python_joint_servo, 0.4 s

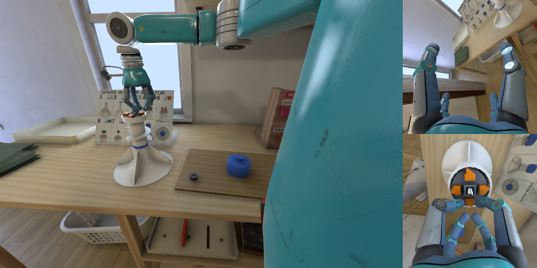R joints 73 58 -66 78 -94 90 -51, 546 -347 248, 2 -5 -100, -9 -99 5, 23, tips 0 -23 122, 22 0 122, 0 13 118, -11 0 118. L joints 0 100 22 143 -94 37 -69, 383 254 457, 70 -53 -48, -66 -74 -15, 126, tips 0 73 123, 73 0 123, 0 -73 123, -73 0 123. Torso joints 543. Base. Head -57 26. Camera 127 -77 369, 50 -75 -43, -83 -55 0
right.servo_j([1.266, 1.011, -1.147, 1.354, -1.648, 1.575, -0.890])
right.gripper.move(0.023)
right.move_thumb(0.000, -0.023, 0.122)
right.move_index(0.022, 0.000, 0.122)
right.move_middle(0.000, 0.013, 0.118)
right.move_ring(-0.011, 0.000, 0.118)
left.servo_j([-0.008, 1.753, 0.384, 2.489, -1.636, 0.654, -1.202])
left.gripper.move(0.126)
left.move_thumb(0.000, 0.073, 0.123)
left.move_index(0.073, 0.000, 0.123)
left.move_middle(0.000, -0.073, 0.123)
left.move_ring(-0.073, 0.000, 0.123)
torso.move(0.543)
base.move(0.000, 0.000, 0.000)
head.move(-0.987, 0.449)

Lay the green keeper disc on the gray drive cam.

right.servo_j([1.146, 1.303, -1.081, 1.890, -1.771, 1.403, -0.572])
right.gripper.move(0.024)
right.move_thumb(0.000, -0.018, 0.122)
right.move_index(0.017, 0.000, 0.122)
right.move_middle(0.000, 0.016, 0.122)
right.move_ring(-0.016, 0.000, 0.122)
left.servo_j([-0.007, 1.754, 0.383, 2.488, -1.636, 0.652, -1.203])
